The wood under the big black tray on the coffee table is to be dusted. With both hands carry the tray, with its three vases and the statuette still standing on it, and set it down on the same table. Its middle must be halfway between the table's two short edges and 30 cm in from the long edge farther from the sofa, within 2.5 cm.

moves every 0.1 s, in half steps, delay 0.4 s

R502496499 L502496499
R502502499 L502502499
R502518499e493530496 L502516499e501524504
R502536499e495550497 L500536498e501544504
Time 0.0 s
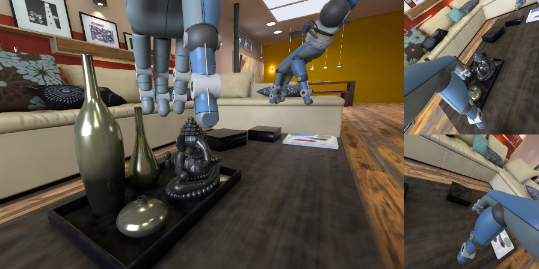C512 R593507454500600500466500594153t526483696i537667699m507668700r478668694e670353399 L494503326500600500534500406154t526517696i537333699m507332700r478331694e481331291

R502554499e495566497 L500552498e500560502
R502558499e497570497 L500556500e500564502
R502548499e497560497 L500546500e500556500
R502530499 L502530500
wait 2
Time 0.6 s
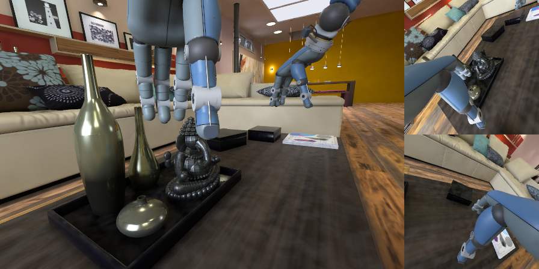C512 R593513454500600500466500594153t526483696i537667699m507668700r478668694e669360399 L494509326500600500534500406154t526517696i537333699m507332700r478331694e481338292

hold
hold
hold
hold
hold
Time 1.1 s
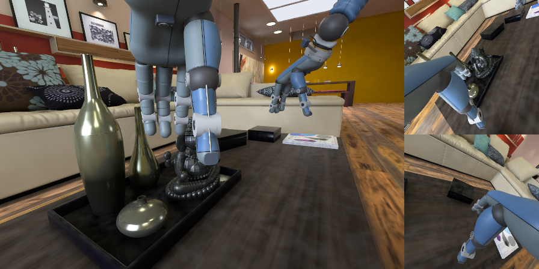C512 R593518454500600500466500594153t526483696i537667699m507668700r478668694e669364399 L494514326500600500534500406154t526517696i537333699m507332700r478331694e481342292

Li498500500m500508500r500501500
Li495500500m500545493r500528501
Li492500499m502584461r501575483
Li492500499m503581433r503598437
Lm502548432r503569420
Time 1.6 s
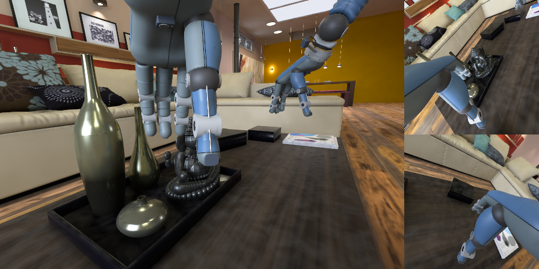C512 R593518454500600500466500594153t526483696i537667699m507668700r478668694e669364399 L494515326500600500534500406154t526517696i537333699m507332700r478331694e481343292

L500496500m501516459r503528438
Lm501504485
Lm501501495r501501490
Lr500499494
Ri498500500m500492500r500499500
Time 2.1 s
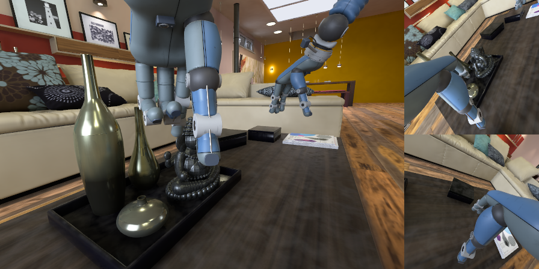C512 R593518454500600500466500594153t526483696i537667699m507668700r478668694e669364399 L494515326500600500534500406109t526518696i527337699m510428629r481435625e481342292

Ri495500500m500455493r500472501
Ri492500499m502416461r501425483
Ri492500499m503419433r503402437
Rm502452431r503431420
Rm501484459r503472438
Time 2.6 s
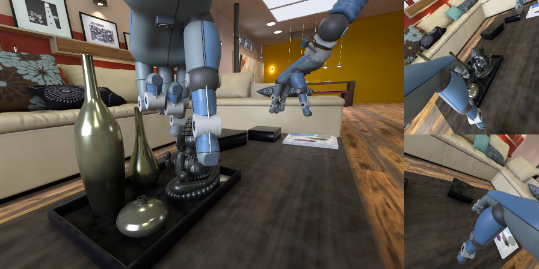C512 R593518454500600500466500594153t526483696i536667698m507663700r478667694e669364399 L494515326500600500534500406109t526518696i527337699m511430620r482435607e481343292

Rm501496485
Rm501499496r501499490
Rt500503501i499495501r500501494 Lt500497501i499505501
R498498493500500502500t500511502i499487501 L493498496t500489502i499513501
R493502488t500511501 L483502492500498500500t500489501
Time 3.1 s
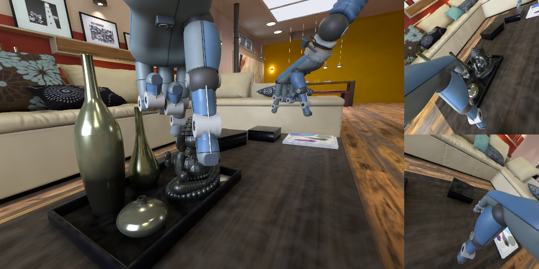C512 R593518454500600500466500594108t527482696i527663699m510571622r481564614e669364399 L494515326500600500534500406109t526518696i527337699m511430620r482435607e481343292

R483508475499500506500t500511501i500494499 L463510485500496502500t500489501
R474516463498500508500t500511500i500493499 L441518480500494502500t500496500
R463524448497500512500t500512500i500491500 L415528476501490502500t499495500
R456532436497500514500t500511500i500496500 L393536474501488502500t499497500i500503500m500500499r500500499
R448538426496500516500t500503500i500496500 L378544477501486502500t500499500i501500500m499500500
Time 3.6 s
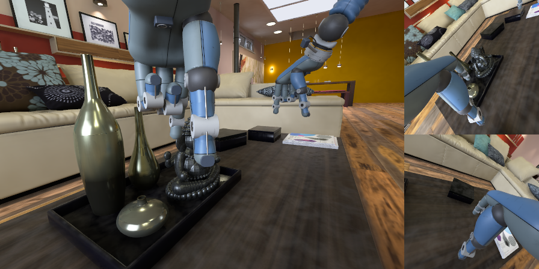C512 R593519453500600500466500594091t527493698i526650700m511570620r482565607e669365399 L493515325500600500535500406091t527507698i526350700m511430620r482435607e480343291

R445544419496500518500t500503500 L366550482500486502500t500498500i500503500m500500499
R440546416495500519500t500503500i500496500m500500499r500500499 L361554489501486502500t500499500i500498500m500500501
R440548416493500519500t500501500i500499500 L356554498501486504500
R440550416493500519500t500503500i501496500e497586485 L357556505501484504500
R440550418493500519500t500509500i501490500m500499495r500500496e496592483 L359558513501484506500
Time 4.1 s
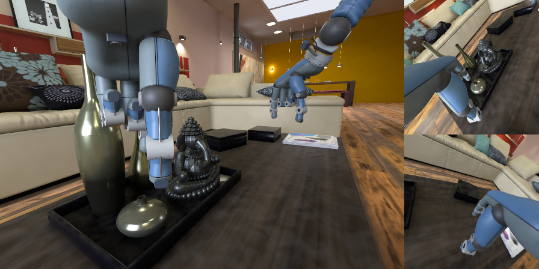C512 R584524443492600498466499594074t527506698i526642700m511570620r482565607e668372398 L475522321500600500540500408085t526502698i527351700m510430619r482435606e476349282

R442552418495502521500t500501500i500499500m500499500r500499500e497596479 L361560524501484506500
R442552418495502521500i499504500m500500501r500500501e494594472 L363562533502484507500
R442554418495500521500i499507500 L366562542502484507500
R440556418495500521500 L371562549502484507500
R441558420495500519500 L379564559502484507500
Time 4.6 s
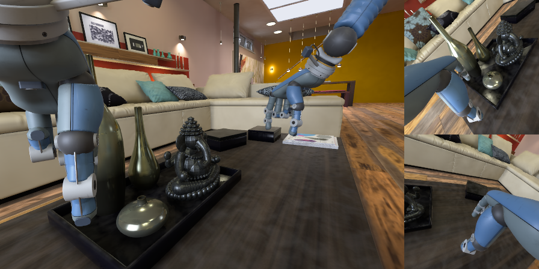C512 R572534427482598494466499594062t527513698i527633700m511570617r482565604e668386396 L448534321500600499549499413085t526500698i526350700m511430620r482435606e474363276

R443556420493500519500 L387562569504484507500
R451550429496500518500 L408556573504486507500
R459542441496500516500 L429546571504488507500
R465536448497500514500 L446540569502490507500
R468534453497500514500 L458534570502490507500
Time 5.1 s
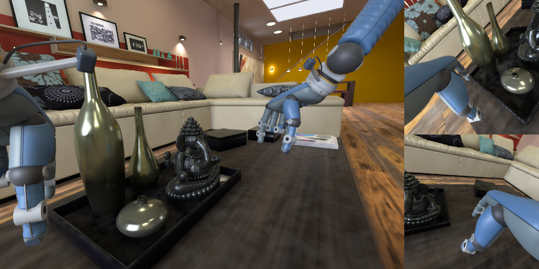C512 R560545411470595491466498594069t527510698i526640700m511570619r482565606e665402389 L423547330500600498557498418085t526500698i526350700m511430620r482435606e476383278

R471534456497502512500 L470532575502492507500
R472530460497502512500 L482526574502492507500
R477524466 L492518566502494507500
R485514476499500506500 L502510552
R491506486 L507504532
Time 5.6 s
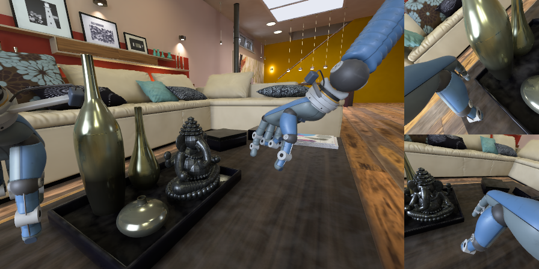C512 R551553400462592488466498594069t527510698i526640700m511570619r482565606e664414382 L410556342499600498563499422085t526500698i526350700m511430620r482435606e485402287

hold
hold
hold
hold
hold
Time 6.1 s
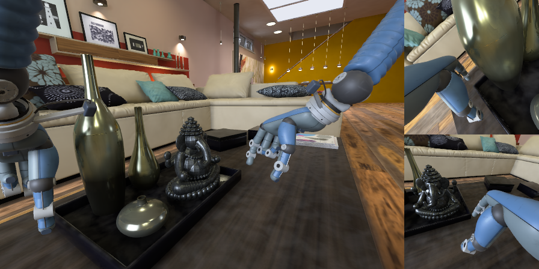C512 R547557395458590487467498594069t527510698i526640700m511570619r482565606e663420378 L407560352497600499565501424085t526500698i526350700m511430620r482435606e492412293

R502498500
hold
L507498496
R502496499 L510506494
L512520493
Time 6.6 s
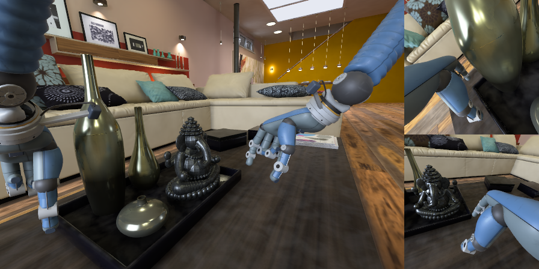C512 R547557395458590487467498594069t527510698i526640700m511570619r482565606e663420378 L407561353497600499565502424085t526500698i526350700m511430620r482435606e492413293

L514532491e547584485
L519536488e548590479
L524534487e545584474
L524524485500498502500e529550482
L525512483
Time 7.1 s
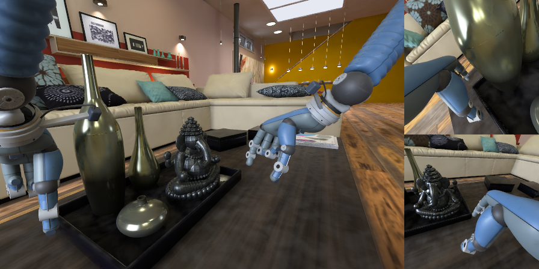C512 R547557395458590487467498594069t527510698i526640700m511570619r482565606e663420378 L407563352497600499565501424085t526500698i526350700m511430620r482435606e495419292

L527502482
L531494481
L537490482502498500500e463446499
L543488482
L548488481500496498500
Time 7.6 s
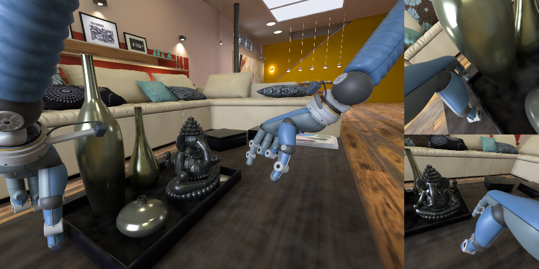C512 R547557395458590487467498594069t527510698i526640700m511570619r482565606e663420378 L410570350497600499566501424085t526500698i526350700m511430620r482435606e499426290

L552490480
L559490477500496500500i501509502
L566492475500496500500i503514503
L568492473501496502500i504518504
L566492475501496502500i506520504
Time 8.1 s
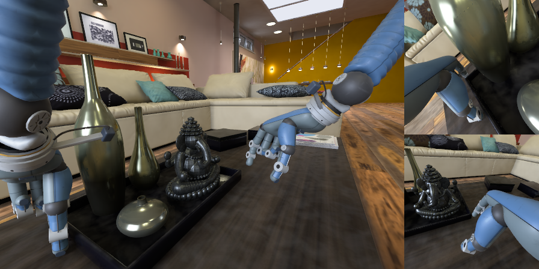C512 R547557395458590487467498594069t527510698i526640700m511570619r482565606e663420378 L414570348496600499568502427090t526500698i525340698m511430620r482435606e492415290

L559492479i506522504
R500496500 L549492485499502504500i507522504
Li507521504
L527492498i507521504
hold
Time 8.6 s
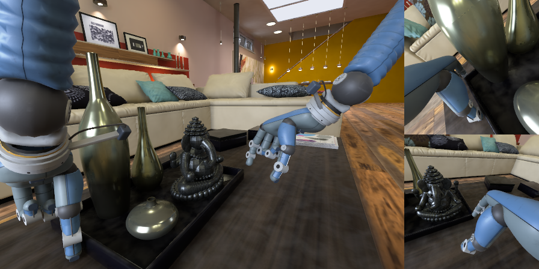C512 R547557395458590487467498594069t527510698i526640700m511570619r482565606e663420378 L423570343497600499573501432089t526500698i523342697m511430620r482435606e490406296

R502496499 Li506521503
Li506522503
Li506523503
hold
Re508518492 Li506523503
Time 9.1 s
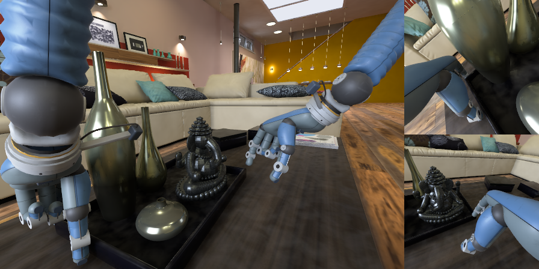C512 R547557395458590487467498594069t527510698i526640700m511570619r482565606e663420378 L426570341497600498575501434087t526500698i525346699m511430620r482435606e490404298

Re516526492 Li506523503
Re525534492 Li506524502
R500496500500500502500t500503500i500498500e525536492 L519496505t500498500i504513502
R493498502499500504500t500511500i500489500e520538484 L506494510503518503500t500489500i501503501
R487500511501500506500t500512500e511538478 L487490513505526503500i501500500
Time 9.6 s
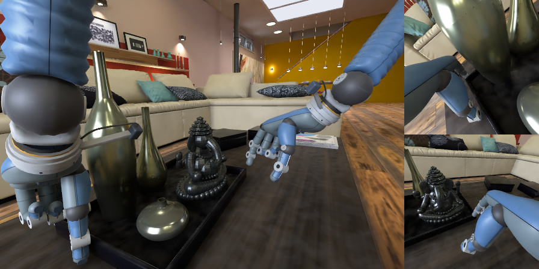C512 R547557395458590487467498594069t527510698i526640700m511570619r482565606e664421378 L426570341497600498575501434086t526500698i526348699m511430620r482435606e490404298

R480504514500500508500t500511500i500489500 L465486518507534506500t500490500i501501501
R471508518500502508500t500509500i500495500 L446482518507536506500t500490500i501500500e500560440
R466512523500502510500t499502500i500495500 L434478511507536506500t500491500e514572452
R459516523t499502500i500495500 L435478507509534506500t500491500e529586464
R462520522500502508500t500503500 L442480502507528504500t500492500i500499500
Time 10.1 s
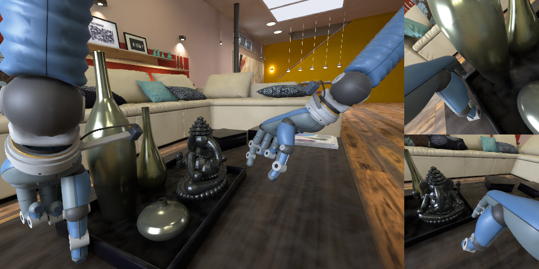C512 R546558395457589487467498594054t527520698i526630700m511570619r482565606e668426376 L426570342496600500571503429076t526491698i526349700m511430620r482435606e490406295

R467524519501502506500t501505499i501495499m500500499r500500499 L452484501507524504500t500501500i500505501m500500499
R475526517501502506500t501500500i500499500m500500501r500499500 L471486508505518503500t500504500i500501500
R486530515t500501500m500500501 L487490509503512503500t500500499i500509500
R495532513m500500501r500500501 Lt500499500i500510500
R502528509 Lt500498500i500511500
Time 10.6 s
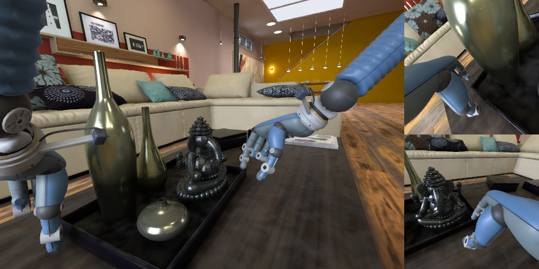C512 R539561399453587486467498594044t526526698i526622700m511570619r482565606e663432367 L413567345494600505554507416064t526478698i526347700m511430620r482435606e493418288

R508520502 L506492499t500498500i500511500
R516510500 L509490498501502502500i500510500
R522502495502504500500 L512488501i500511500
R534498488 L516488502500504502500t500498500i500504500
R541498483500504502500 L519490505500504502500t500498500i500505500
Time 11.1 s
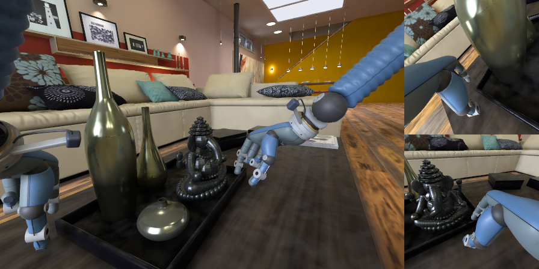C512 R536568402451586485467498594042t527528698i527622700m511570620r482565607e657439354 L410567346494600506548509413058t526479698i526361700m511430619r482435606e497427284

R550498479500506502500i499498499 L521488505500506502500t500496500i500506500
R557498479i498492499 L523488506500506500500t500501500i500501500
R558496481498508501500i498487499 L521488505500508500500t500496500i500505500
R555496484i497484498 L523488508t499500500i500499500
R546496488498510501500i497483498 L519488505500506500500t500499500
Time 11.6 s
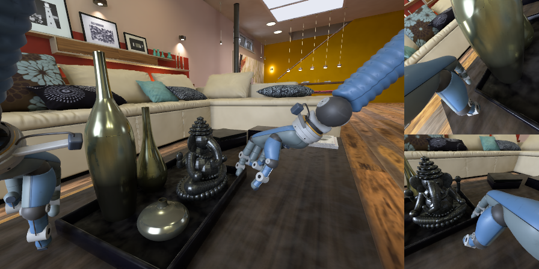C512 R539569400451586486467497594047t527528698i529631701m511570620r482565607e661438359 L411567347493599507546509412049t527476698i526373700m511430619r482435606e496425285

Ri497482498 L518488504t500501500i500499500
R518492502i497482498 L511490497
R506482510i497482497
R499464514i498481497
R499448522i499482497e507476530
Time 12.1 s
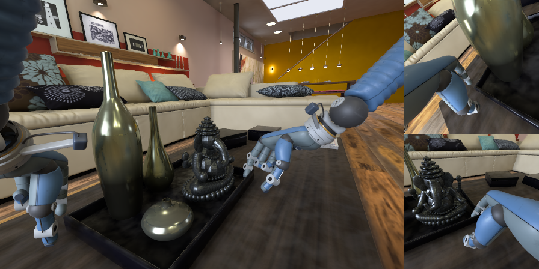C512 R546569396450585485468498595045t526528698i528629700m511570620r482565607e669438367 L414567349493599507542509410046t526475698i527375700m511430619r482435606e496424287

R514436546501508502500i500484497e517464547 L507488498
R530442571t500499500e524462553
R545464593i498494499 L507488498
R545486597500502502500i498509502 L507492496
R534494572i499512502 L505492495
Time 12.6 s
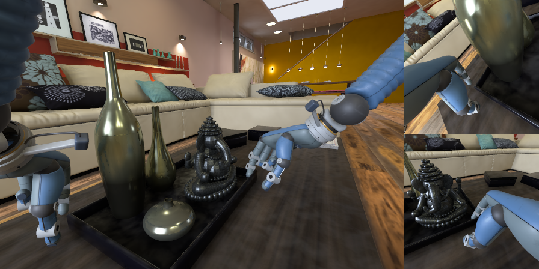C512 R546565398450585486470499595040t527528698i526619699m511570620r482565607e670434371 L414567349493600507542509410047t526475698i527375700m511430619r482435606e496424287

hold
R511494515 L507490498
R505496503
Ri500501500
L507490498
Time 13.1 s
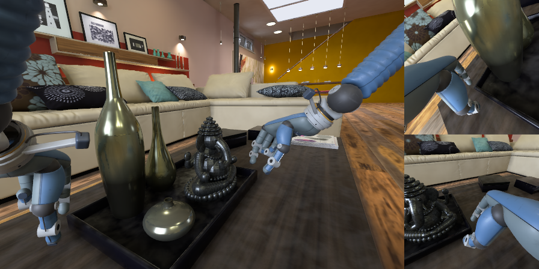C512 R552560414448585487472498596041t527527698i527619699m511570620r482565607e675430378 L414567349493600507542509410047t526475698i527375700m511430619r482435606e496424287

hold
hold
L505490497
hold
R502494499
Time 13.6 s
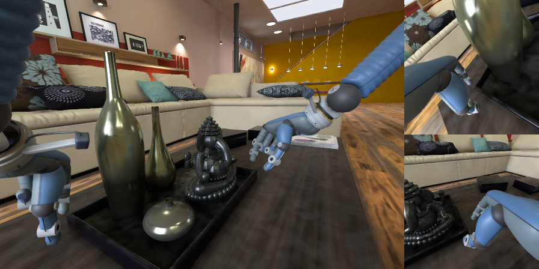C512 R553560415448585487473498596043t527527698i527622699m511570620r482565607e675430378 L414567349493600507542509410047t526475698i527375700m511430619r482435606e496423287

R502492499
hold
hold
hold
R498504500t500506500 L506492499t500496500i500502500
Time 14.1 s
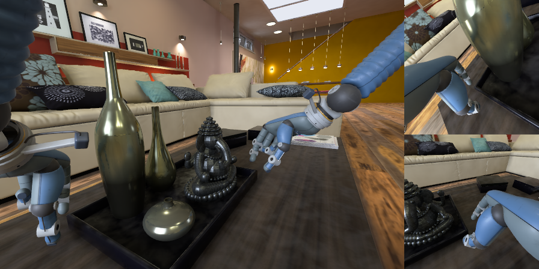C512 R553560415448585487473498596043t527527698i527622699m511570620r482565607e676430378 L414567349493600507542509410047t526475698i527375700m511430619r482435606e496424287

R496512501t500509500i500496501 L508492502t500493500i500505500
R489526502t500509500 L511494507t500493500i500505500
R487536501t500508500i500496500 L513494507t500494500i500506500
R486538499t499507500i500494500 L515496508t500495500i500506500
R486538499t499506500i500493500 L517498508t500495500i500506500
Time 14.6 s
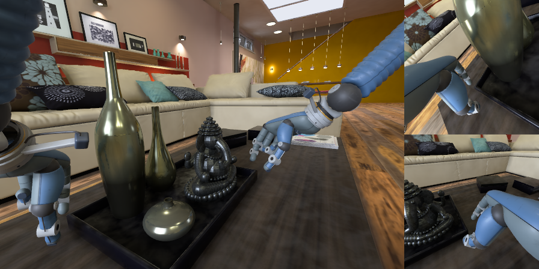C512 R553560415448585487473498596040t527530698i527622699m511570620r482565607e675430377 L414567349493600507542509410045t526473698i527376700m511430619r482435606e496424287

R485530494t500506500 L519502507t500495500i500506500
R485522492t500505500i500493500 L521504507t500494500i501507500
R486512490t500505500i500493500 L521502505t500495500i501507500
R486502490t500504500i501493500 L523498506t500495500i501507500
R490498491t500499500i501493500 L526494504500500500500t500496500i500506500
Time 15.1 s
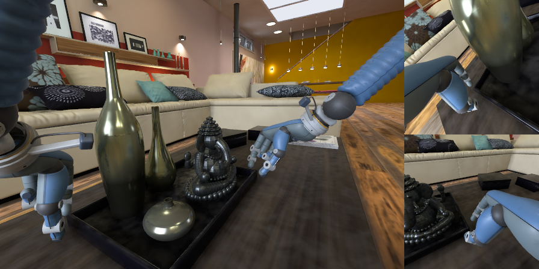C512 R550567415448585486472499596024t526542698i527614700m511570620r482565607e668437367 L416568351493600507542509410031t527464698i527385700m511430619r482435606e497426287

R488498489i501493500 L528492505502502499500t500496500i500506500
R487498487i501493500 L530492505503502495500t500501500i500506500
R485498484i500493500 L534492506504502493500i501506500
R482496479i500498499 L539494509504502491500t504495499i501507498
R479496476t504509498i501489496m500500497r500500497 L547494511505502489500t506484497i503517495m500500496r500500496
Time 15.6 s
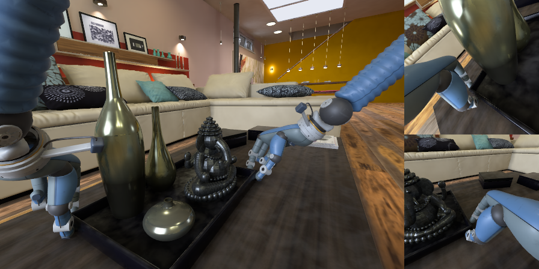C512 R548570414448585487472498596015t524545698i528604700m511570620r482565607e665439361 L419570353493599507542510410019t526457698i528394700m511430619r482435606e498425289

R477496474t506520495i504480493m500499495r500500495 L554496515505502487500t507474494i505527491m500501495r500500495
R474496471t507527493i505472490m500499495 L559494520505502487500t507473493i505532490m500501495r500500495
R471494468m500499495r500500495 L564494524505504487500m500500495r500500495
R469494468m500500495r500500495 L568494527m500500495r500500495
Rm500500495 L565494528505508489500m500500495r500499496
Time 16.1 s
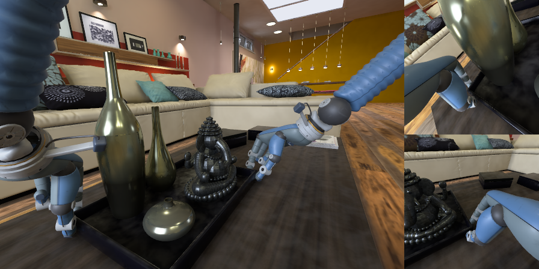C512 R547570414449585487473498596013t522545697i529599700m511570618r482565605e664439361 L421570353496599509542510410017t521454697i528393701m511430617r482435604e497423289

Rm500500495r500501496 Lm500500495r500499496
Rm500500495r500501496 L564494532m500500495r500499496
hold
Rm500500495r500501496 Lm500500495r500499496
L560494531
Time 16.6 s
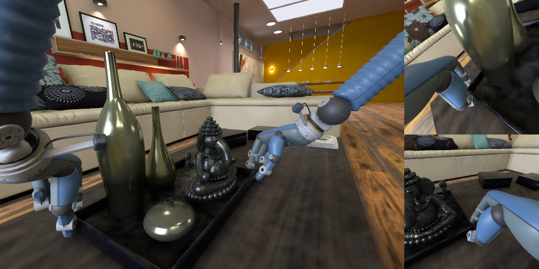C512 R547570414450586488474498597012t520546696i529599700m511570610r482565598e663438361 L422570352498599510546510412014t518451697i527391701m511430609r482434597e495422289

Rm500501496r500502497 Lm500499497r500498498
hold
Rm500502498r500502498 L560494531504512493500
R467494465501502504500 L558494531504502493500
R468494463501506504500 L557496530504492493500
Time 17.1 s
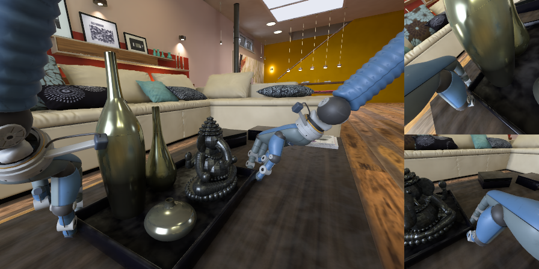C512 R547570414450586488474499597012t520546696i529599700m511570603r482567592e663438361 L422570352499599510546510412015t518451697i527391701m511430602r482433591e495421289

R468494463501510504500 L556496532504484493500
R465494465501510504500 L558494532504480493500
R465490465501510504500 L558494532504484493500
R465486467503508505500 L558492532504490493500
R465478467503508505500 L556490532
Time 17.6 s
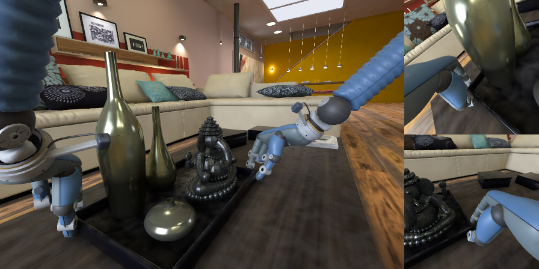C512 R547570414449586489477499597012t519547696i529599700m511572601r482569590e663438361 L422570352498599511551510414015t516451696i527391701m511429602r482432591e494418290

R465470467503508505500 L554486532
R464464469502510507500 L552480531503506495500
R462456468502510507500 L550474531505506495500
R458450467 L546466532
R457444465502500509500 L540460530e492478506
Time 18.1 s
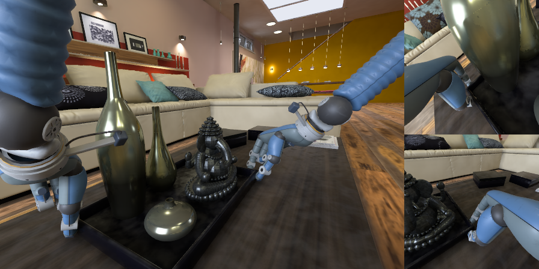C512 R547569413449586494485498599011t516549695i528601700m511572601r482569590e663438361 L423570352497599511561511422014t510449695i527391701m511429602r482432591e492414291

R456444463e491490502 L534456531
R454450462e488494497 L532456528
R454458462e484498490
Re479500483
L533476533
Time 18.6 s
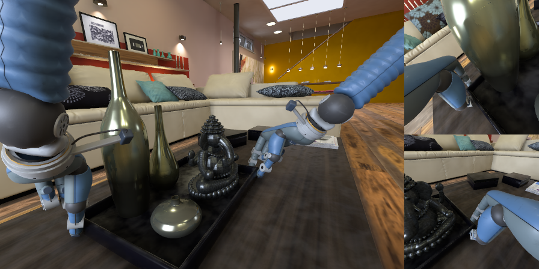C512 R548566414449586499494497600007t512555694i528606701m511572601r482569590e665436365 L426569353497599511561511421014t512451696i527392701m511429602r482432591e490410292

hold
hold
hold
R458466467 L537470536
R464462471 L542464539
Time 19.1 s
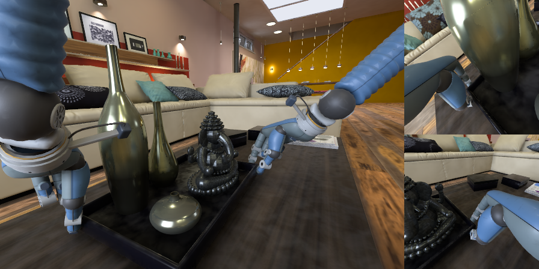C512 R548564414449586499493497600007t512555694i528606701m511572601r482569590e666435366 L426567352498599511561510421014t512451696i527392701m511429602r482432591e488408291

R475454477502492509500 L553454546
R485446484 L563444554507504498500
R499442494 L575436563
R512440503 L588432571
R522442509500492508500 L600434580
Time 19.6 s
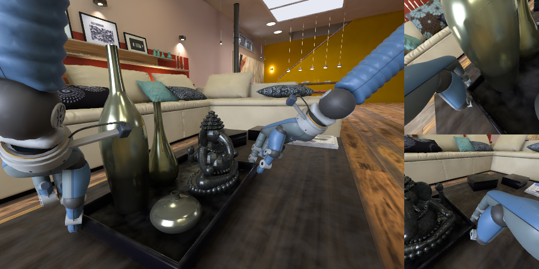C512 R548563414449586499494497600007t512555694i528606701m511572601r482569590e667435368 L426566352498599511561510421014t512451696i527392701m511429602r482432591e488406291

R533444518e554474550 L611440586
R541452524e559478547 L620450593
R548458530e562482542 L627460596503506495500
R555464536e562482540 L634468600
R561468539500492508500e564484534 L640474602
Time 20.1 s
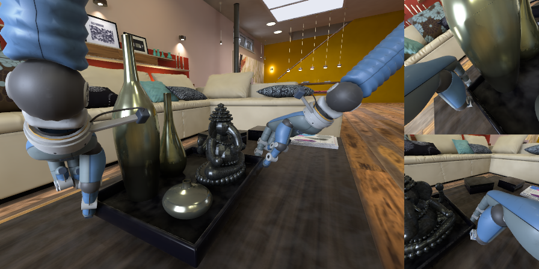C512 R557558420449586501494496600007t512555694i528606701m511572601r482569590e678429379 L435559358496599513561512422014t511451696i527392701m511429602r482432591e486395297

R564470542e564484532 L643474606
R566470543e565486528 L645476607
R565470545e564486524 L645476607
R565470545e563486521 L645474607
R563470546e562488517 L647474605
